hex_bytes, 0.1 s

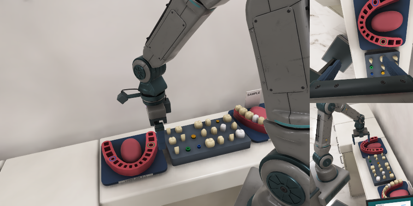R -41 452 563, 0 100 0, -16 0 99, 110. Base. Camera 627, -6 52 85, 99 11 0

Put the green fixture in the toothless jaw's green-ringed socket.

71F83F8427F480473B000800800800
